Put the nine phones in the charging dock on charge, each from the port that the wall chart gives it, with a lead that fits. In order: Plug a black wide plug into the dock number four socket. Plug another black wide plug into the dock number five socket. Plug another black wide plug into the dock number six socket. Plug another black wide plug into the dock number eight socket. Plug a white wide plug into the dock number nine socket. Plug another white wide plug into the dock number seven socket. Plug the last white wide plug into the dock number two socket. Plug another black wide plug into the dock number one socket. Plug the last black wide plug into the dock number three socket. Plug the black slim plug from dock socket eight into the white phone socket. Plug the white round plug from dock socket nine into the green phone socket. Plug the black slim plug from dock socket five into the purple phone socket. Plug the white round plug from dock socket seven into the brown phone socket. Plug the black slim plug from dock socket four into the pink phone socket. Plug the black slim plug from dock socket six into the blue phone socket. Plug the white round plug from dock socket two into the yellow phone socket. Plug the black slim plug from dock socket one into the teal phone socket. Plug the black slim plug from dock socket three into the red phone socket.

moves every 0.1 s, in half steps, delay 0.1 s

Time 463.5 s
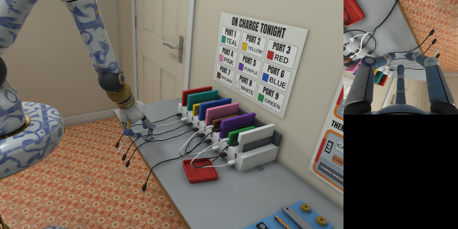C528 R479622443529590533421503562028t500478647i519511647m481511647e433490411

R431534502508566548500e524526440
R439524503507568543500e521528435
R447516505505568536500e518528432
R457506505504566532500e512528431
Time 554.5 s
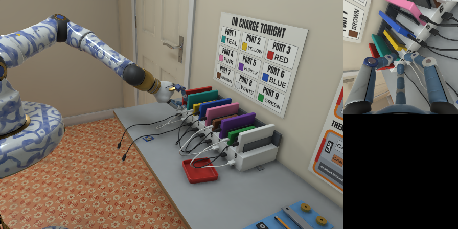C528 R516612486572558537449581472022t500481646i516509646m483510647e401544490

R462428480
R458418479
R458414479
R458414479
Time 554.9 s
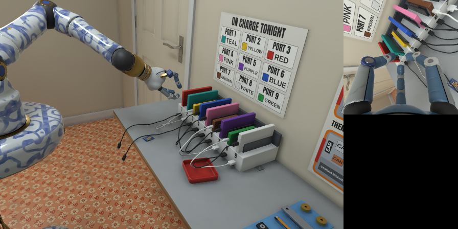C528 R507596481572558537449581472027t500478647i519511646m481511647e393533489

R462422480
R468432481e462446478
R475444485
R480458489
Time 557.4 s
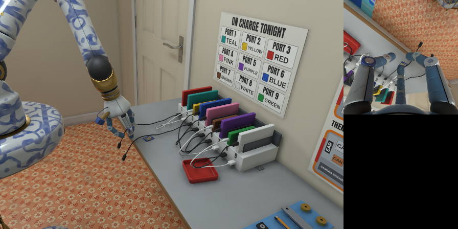C528 R464624442526596506451507587028t500478647i519511646m481511647e409495459

R449508522520572520500e532466419
R459500529519568515500e526472424
R466500536517562513500e527482437
R469504546517556513500e528492448
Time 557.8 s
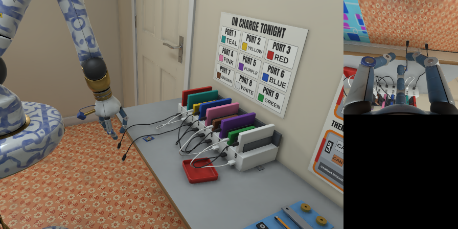C528 R453625447517598508501492600028t500478647i519511646m481511647e416487443

R472500551519552513500e529496452
R478494552520550511500e524498455
R482486551519546507500e518496455
R487480548517544507500e514496456
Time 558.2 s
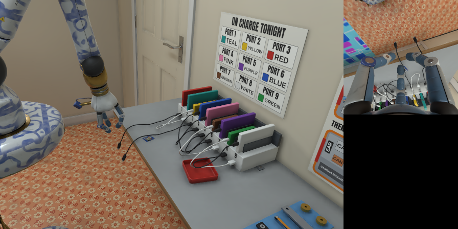C528 R448625458514598514538482590028t500478647i519511646m481511647e421486433

R492474545517542505500e509494459
R496472540517538505500e506494462
R497472536516532502500e503494466
R498472531514528502500e502494469
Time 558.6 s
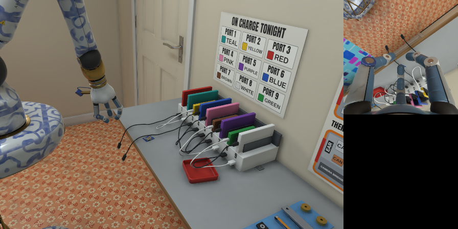C528 R446619467516597521563474573028t500478647i519511646m481511647e423485425

R502474525514524502500e500496475
R503478519512520503500e499496479
R502484515508514502500e500498485
R499488510504508499500e499498489
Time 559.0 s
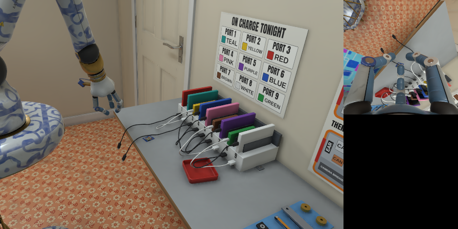C528 R446614472519595526575469559028t500478647i519511646m481511647e423484419

R498494506502504499500
R499498502502502501500
hold
hold
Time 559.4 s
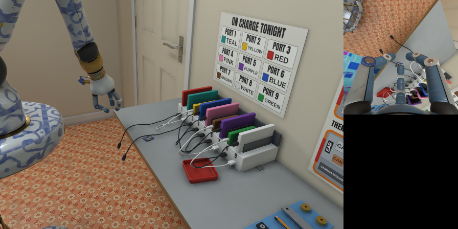C528 R446613474520594527577468556028t500478647i519511646m481511647e423484418

hold
R497520497
R493542494499498502500
R493562496
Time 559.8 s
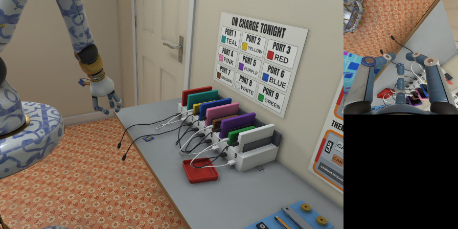C528 R445616473519594527577469556028t500478647i519511646m481511647e425485418

R493570496500500500500
R492574498
R492574498
R493566496e563580498
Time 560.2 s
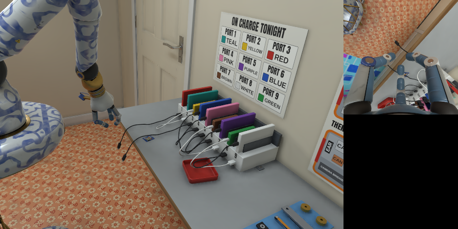C528 R444631472518595526577469557028t500478647i519511646m481511647e444500416

R495552497e544562499
R494528498e523534500
Re506512500
hold
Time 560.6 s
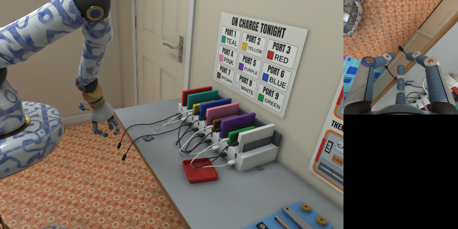C528 R443640472519595527576469557028t500478647i519511646m481511647e453513416

hold
hold
R506510500504494501500t500501500
R511520499508488500500
R513528497510484501500
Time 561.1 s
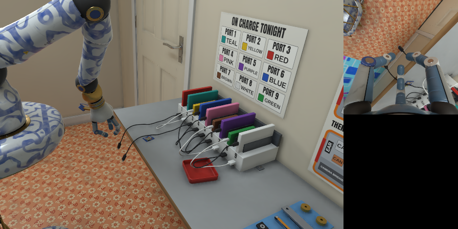C528 R443641472518594528576469557027t500478647i519511646m481511647e454514415

R513530497511482499500
R515532498513480499500
R517532498512482501500e520558439
R513528497512484501500e515556442
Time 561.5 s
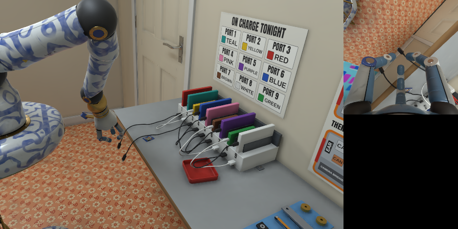C528 R446647472514592537568464564027t500479646i519511646m481511647e459524407

R511522499510486501500e510544453
R506514500e505526472
Re502512492
hold
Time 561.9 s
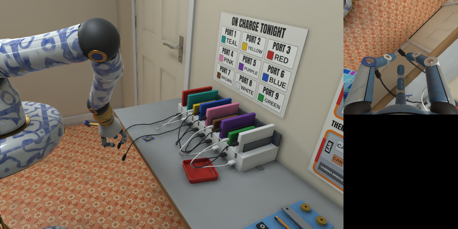C528 R449652472509589544562460568027t500479646i519511646m481511647e462533397

hold
hold
hold
R500504500502494499500
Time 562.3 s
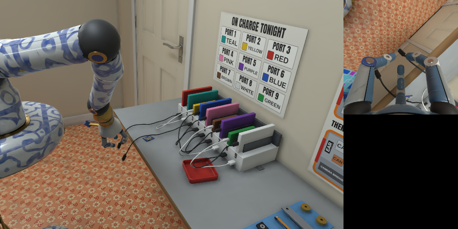C528 R449652472509589544562460567027t500479646i519511646m481511647e462533397

R499508502503490497500e503520482
R501510504505490497500e503526480
R500512506505490497500e503528480
R502516507505490497500e504530486
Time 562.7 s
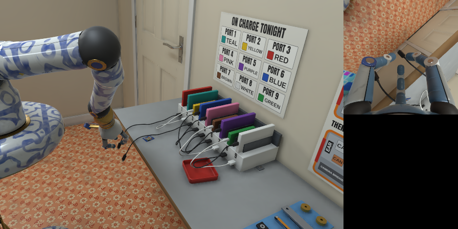C528 R449654473508588547557457570027t500479646i519511646m481511647e462536395

R501520511502492499500e504536491
R501524513
R501522511
R502512507
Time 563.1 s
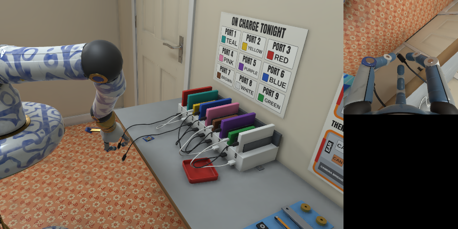C528 R449658476507587549553455572027t500479646i519511646m481511647e463543393

R501504502
hold
Rt500502500i498499500m503498500
Rt500505500i496498500m505497500
Ri496498500
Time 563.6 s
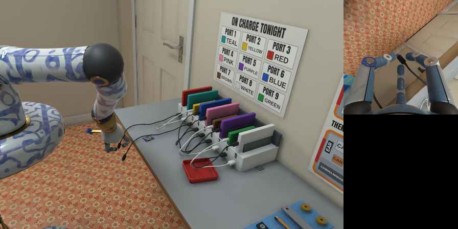C528 R449659476507587549553455572026t500479646i518511646m482511647e464545394

Rt500505500i496498500m505497500
Rt500505500i496498500m505497500
Rt500505500i496497500m505497499
Rt500505500i500499500m501499499
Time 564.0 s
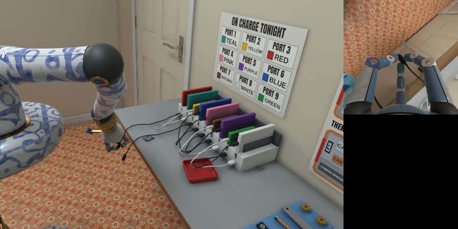C528 R449659476507587549553455572014t500486647i514508647m487507647e464545394

Rt500505500i500501499
Rt500505500
Rt500505500i500501500
Rt500501499i496498499m504498498
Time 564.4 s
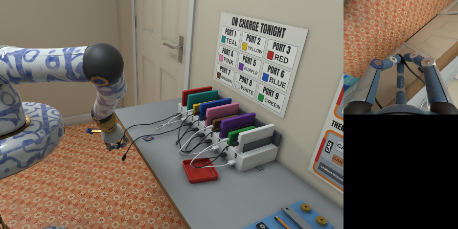C528 R449659476507587549553455572010t500492647i514508646m487507647e464545394

Rt500504497i491495496m509496496
Rt500507495i487493493m513493493
hold
Rt500505497i488495494
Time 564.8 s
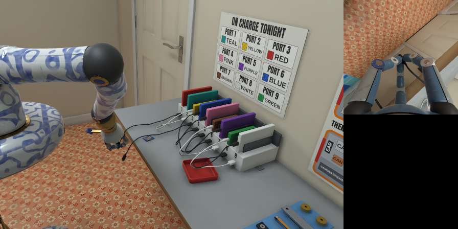C528 R449659476507587549553455572005t500495645i513506646m489505646e464545394

Rm512495493
hold
hold
R500488500494504500500i488496494e500486508
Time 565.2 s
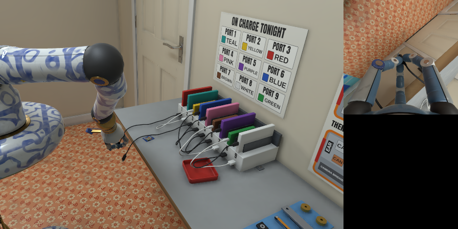C528 R449659476507587549553455572004t500496644i513506646m489504646e464545394

R501474502487508503500m513496494
R501462502482510506500e493428556
R501456502476512506500e483406578
R499446502471514507500m513496493e464382606
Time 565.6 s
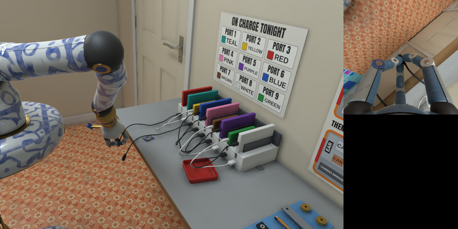C528 R449655476507591542557462573004t500496644i513506646m489504646e463537399

R499442502467516508500t500504498e440368627
R503438503467516508500
R508438508471512507500
R511438507472502505500
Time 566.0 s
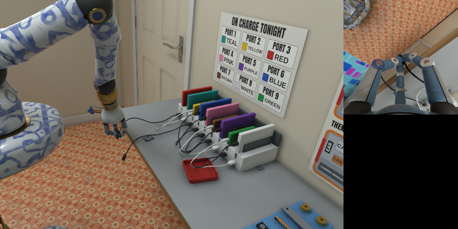C528 R449644475506598520567481572004t500496644i513506646m489504646e452512422

R510438503471488507500i487497494
R513442499475476508500m513497493
R515450500483468508500
R515458498488464507500m514497493
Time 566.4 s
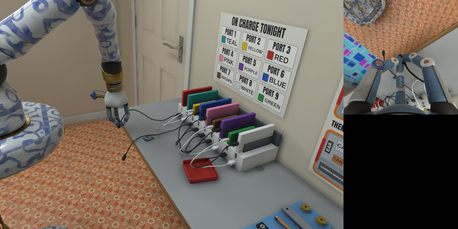C528 R452631476502600502562497578004t500496644i512506646m489504646e447506423

R516460496488464505500t500503498
R517462498488464505500
R517462498488462505500
R517462498488462505500
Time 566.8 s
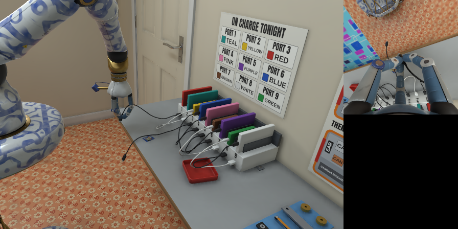C528 R455622475499600493539507592004t500496644i512506646m489505646e448505419

R515462498491464504500
R515466500489464503500
R516472500489464501500e505504505
R520478503488464499500m514496492e506506510
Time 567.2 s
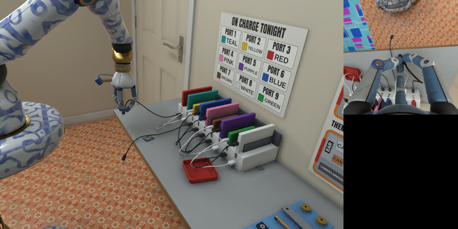C528 R458614474499599486513514598004t500496644i512506646m489505646e447505418

R519484505488464497500t500502499e502506515
R521488508489464495500m515496492e499506520
R521490508487464494500m514497492e498504522
R521490508487464493500e498504522
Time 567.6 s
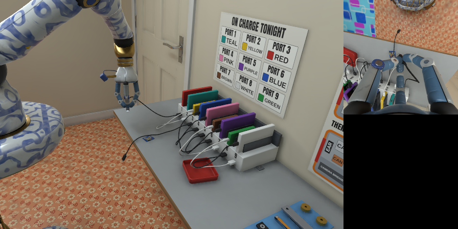C528 R462611475505598479486522597004t500496644i513506646m489504646e448506421

R520492510487464493500i486496493
R520492510489464493500
R521494508489464493500
R521494508489464493500
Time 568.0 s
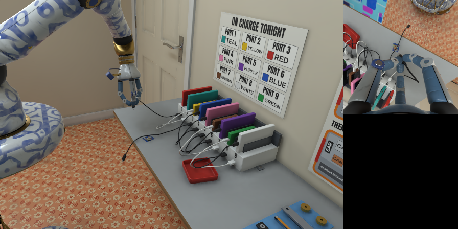C528 R467609477516595473463531587004t500496644i512506646m489504645e448507425

R521492508487464493500m515497492
R521492508487464493500
R521492506489464495500t500502499
R521492508489464495500i486497493e501502504
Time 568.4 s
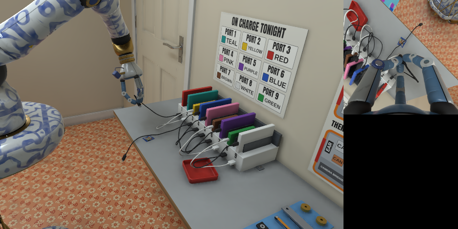C528 R472607479528591471443540572004t500496644i512506646m489504645e447507428

R521494508487464493500
R518496509486464492500
R518496509486464492500
R518496509484466490500
